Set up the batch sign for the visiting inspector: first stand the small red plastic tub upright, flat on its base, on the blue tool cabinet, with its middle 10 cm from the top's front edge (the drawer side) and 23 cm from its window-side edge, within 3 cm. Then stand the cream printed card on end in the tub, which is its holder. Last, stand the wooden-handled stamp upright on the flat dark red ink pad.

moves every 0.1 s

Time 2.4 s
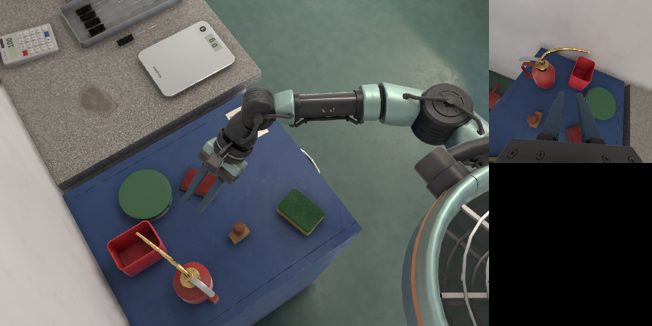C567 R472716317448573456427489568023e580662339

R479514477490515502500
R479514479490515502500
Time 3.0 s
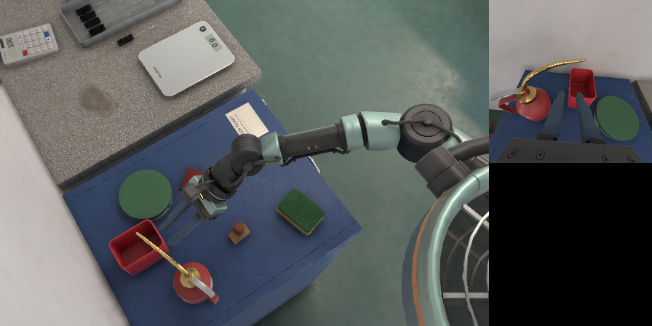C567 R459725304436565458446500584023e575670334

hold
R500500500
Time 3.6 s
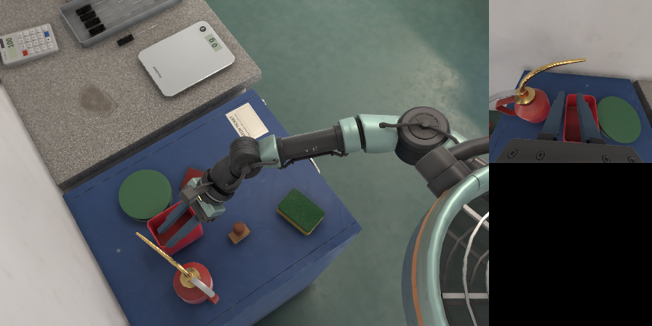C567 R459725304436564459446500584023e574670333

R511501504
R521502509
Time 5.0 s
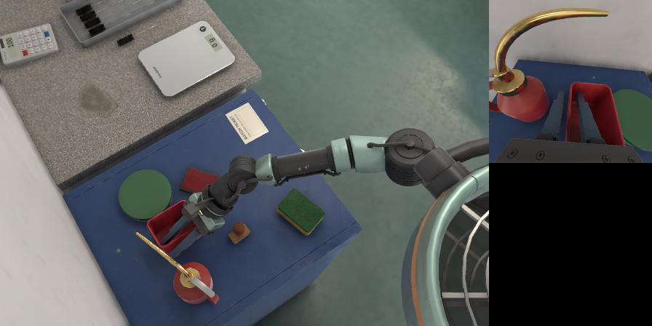C567 R458741302436564458445500584023e572681328

hold
R500500501500500500496
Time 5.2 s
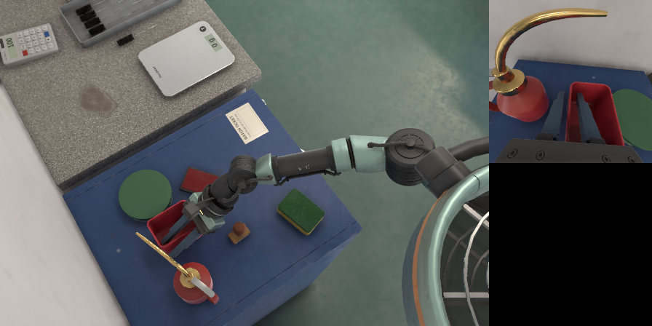C567 R458741302436564458445500584022e572681328

R500500500
R500500499500500500496
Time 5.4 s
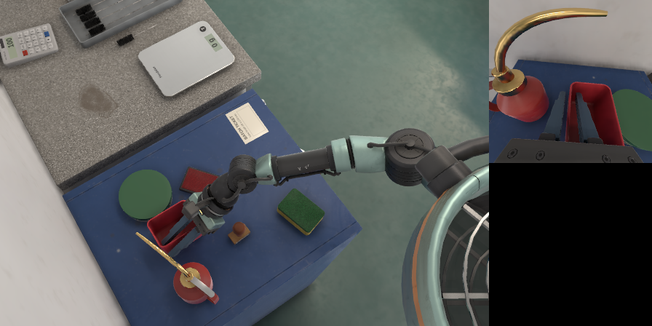C567 R458741302436564458445500584015e572681328

hold
R500499500500500500496
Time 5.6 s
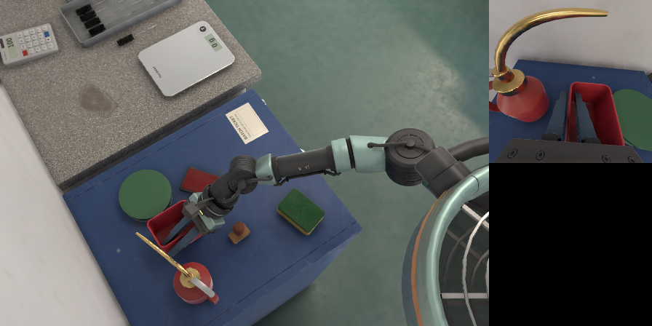C567 R458741302436564458445500584011e572681328

hold
R500500501500500500497
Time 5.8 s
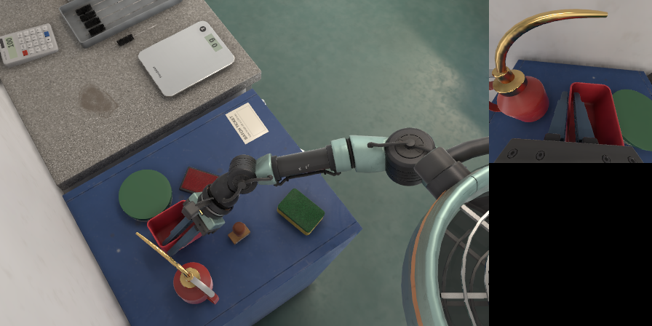C567 R458741302436564458445500584006e572680328

hold
R500500500500500500497
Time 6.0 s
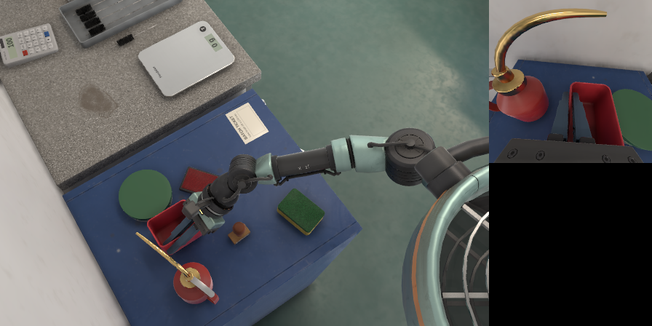C567 R458741302436564458445500584002e572680328

hold
R500499500
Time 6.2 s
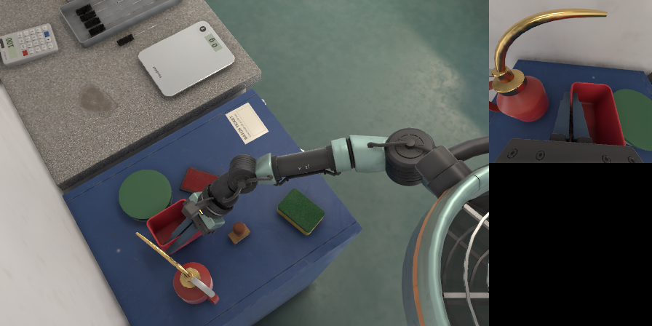C567 R458741302436564458445500584003e572680328

R500492500
R500485500
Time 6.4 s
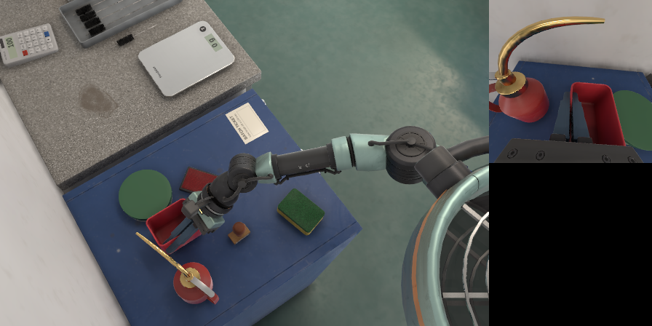C567 R458739302436564458445500584003e572680329

R500483500500500500506
R501485500
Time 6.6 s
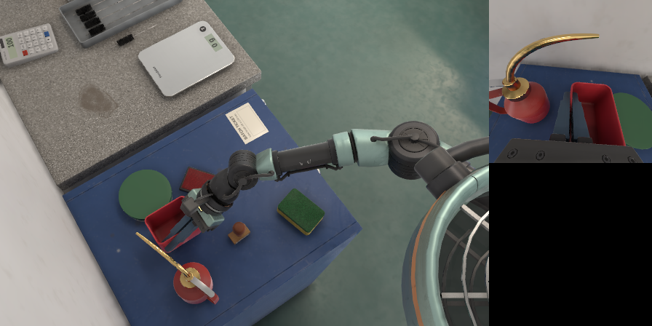C567 R458735302436564458445500584003e572677330

R500491500
R500497500
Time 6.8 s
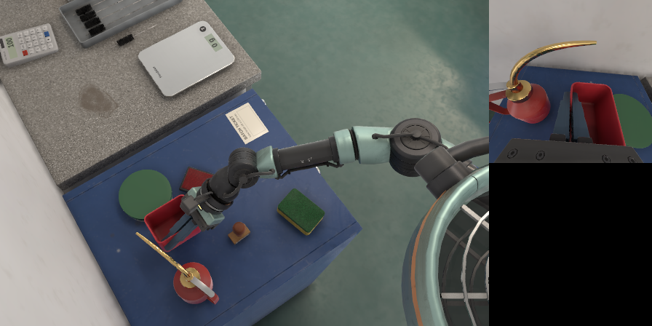C567 R458734302436565458445500584003e573676331

hold
hold
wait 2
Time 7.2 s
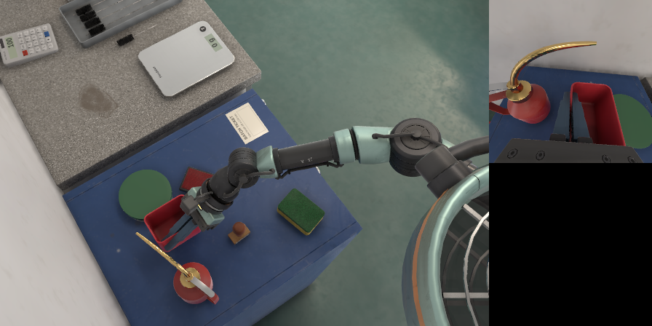C567 R458734302436564458445500584003e573676331

R510497503
R523494508
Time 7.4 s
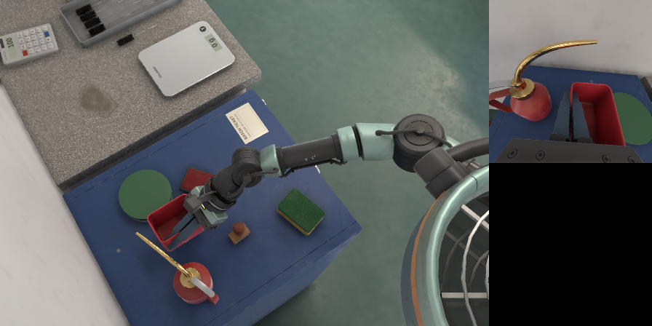C567 R461733303436565458445500584003e574675332

R535492517
R541493524500500500500
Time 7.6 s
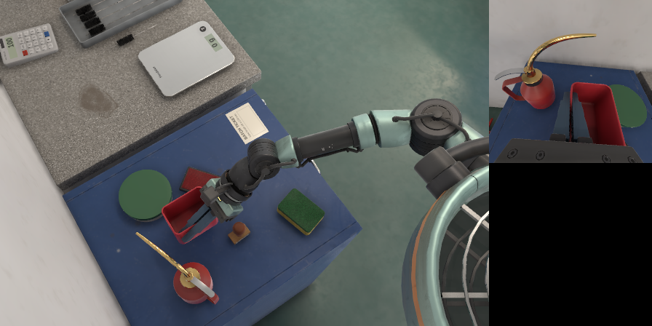C567 R470731308436564459446500584003e582673339

R542496531
R542499534
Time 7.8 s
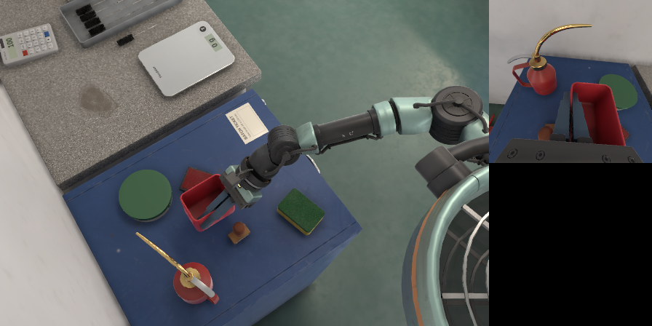C567 R479731315435564459446500584003e591672344

R542500534
R543501533
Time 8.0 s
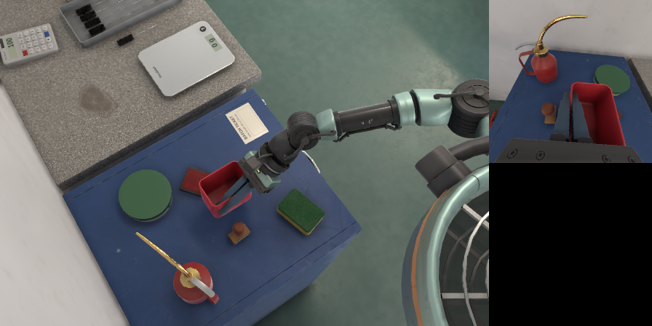C567 R489731322436564459446500584003e601673348

R544503532e543502510
R543504531
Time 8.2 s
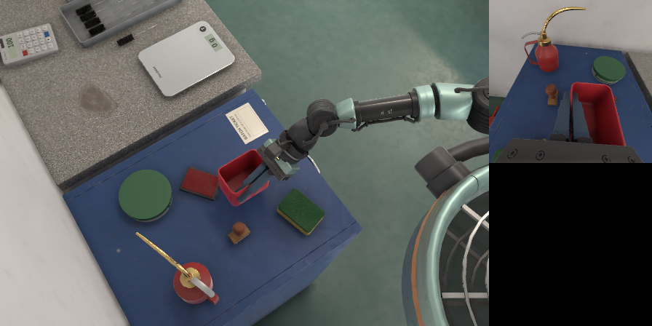C567 R499731329436564459446500584003e611674350

R543504530
R541506528
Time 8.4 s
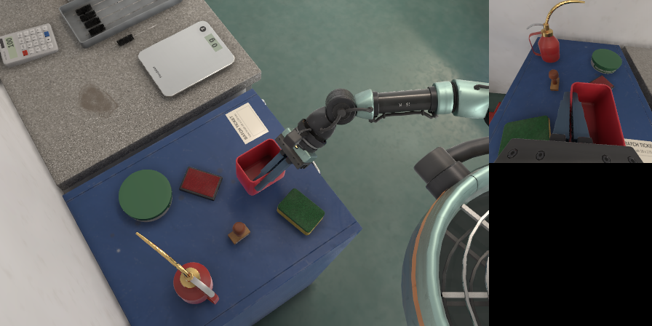C567 R508732336436564459446500584003e620675351

R528515519
R513523508
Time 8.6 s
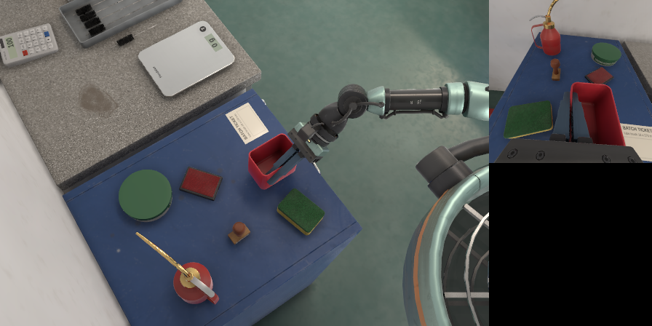C567 R513736339436564458445500584003e626677351

R503521503
R500514501
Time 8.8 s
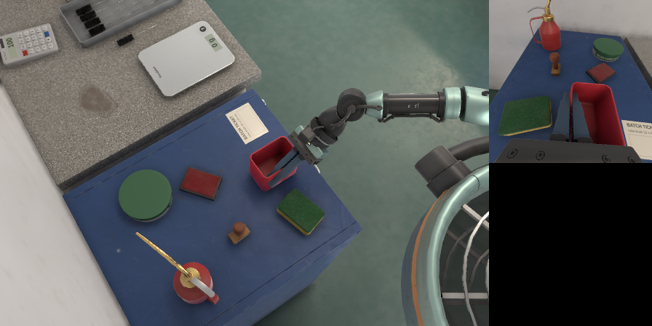C567 R514740340436564458445500584003e626680350

R500507500500501500500
hold
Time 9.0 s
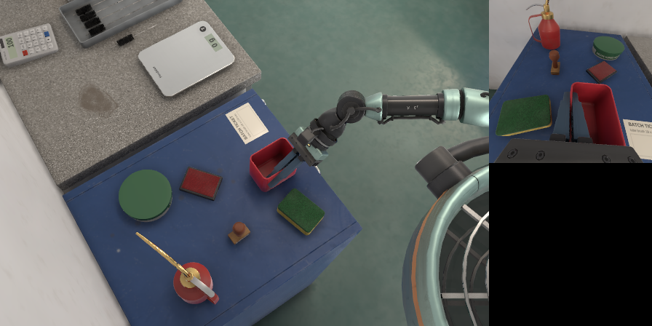C567 R514741340435564459446500584003e626681350

hold
hold
R500501500500500500519
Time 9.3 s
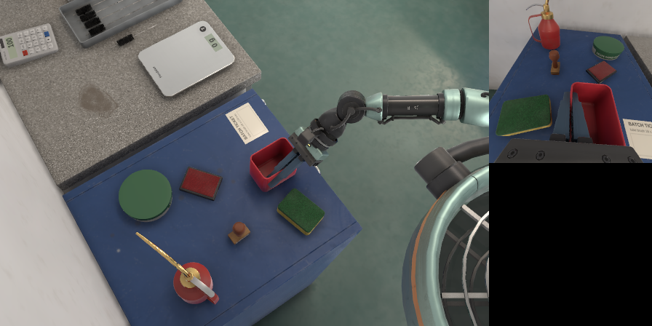C567 R514741340435564459446500584003e626681350

hold
hold
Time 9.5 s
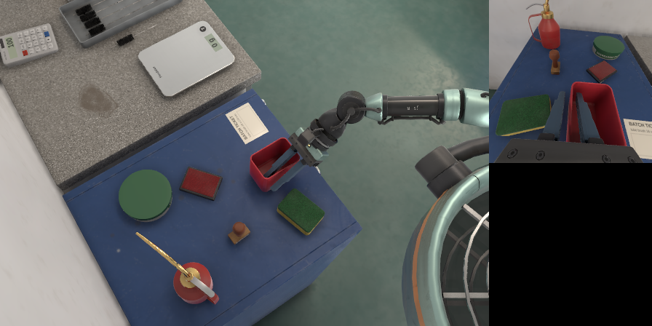C567 R514742340436564459446500584022e626681350

hold
R502495502
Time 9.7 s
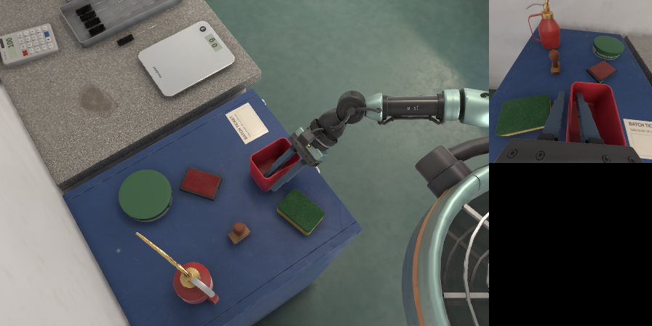C567 R514741340436564459446500584022e626681350

R507486505
R513477509
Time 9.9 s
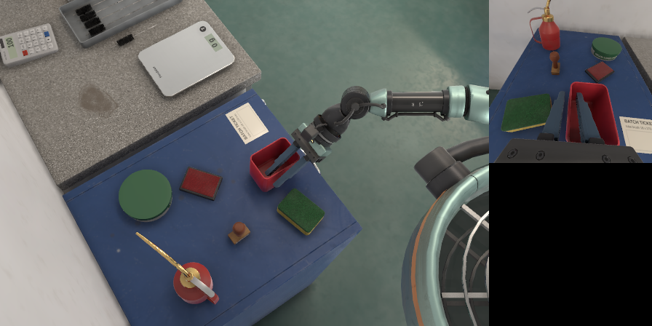C567 R516737341435564459446500584022e628680350

R517470510
R513468516500502499500
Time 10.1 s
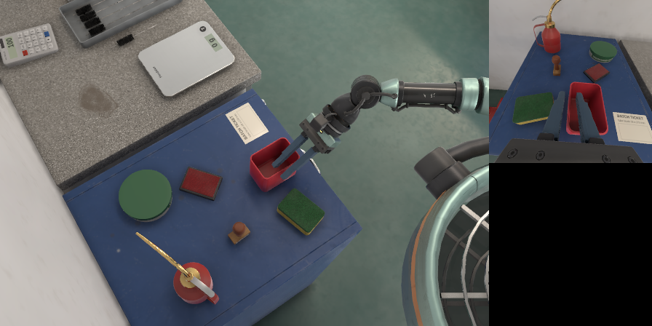C567 R520730344435565459447500585022e632676351

R503471524501505497500
R491480533501509495500
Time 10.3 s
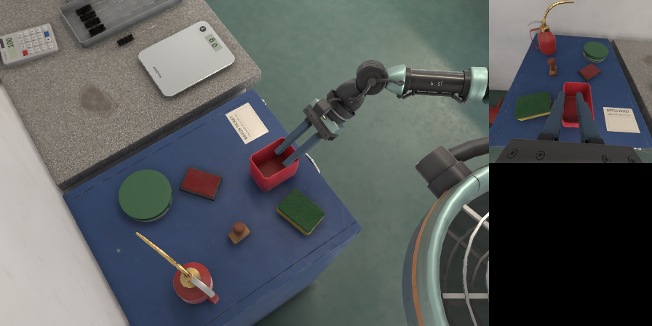C567 R520724350435567463451501587022e633671351

R482493541501513493500
R476505544502515493500
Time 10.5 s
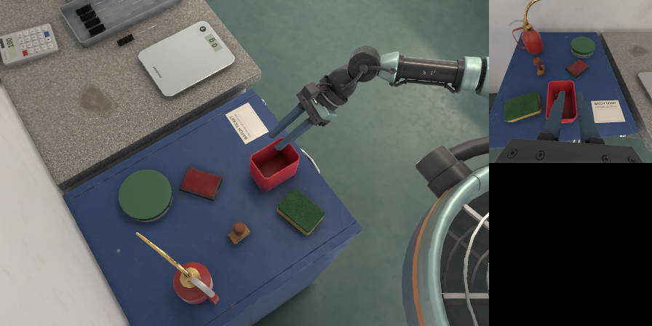C567 R515724360436571471461503592022e628667352

R475514543503516493500
R475522541503516494500
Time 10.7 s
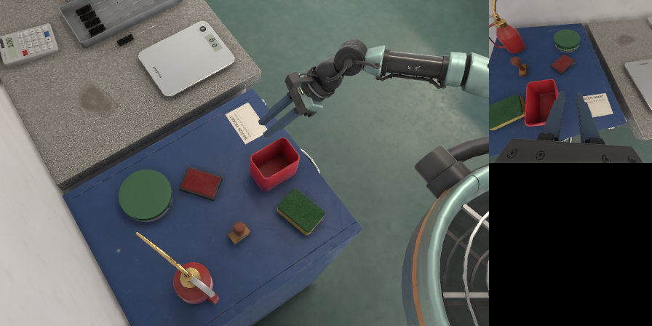C567 R509727369436574480472502596022e620666352

R475529537503515495500
R475535532503514496503
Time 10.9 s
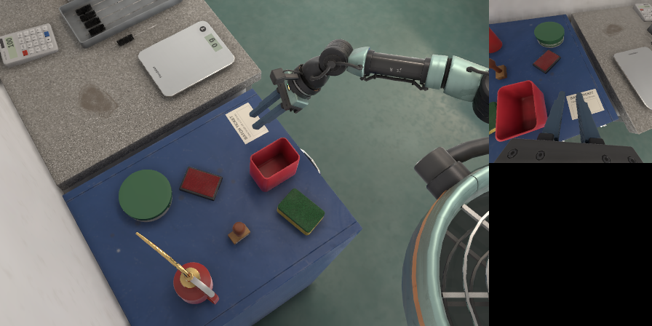C567 R504734377437577488483502598022e611667351

R476538528502513497500
R482536521502510498500
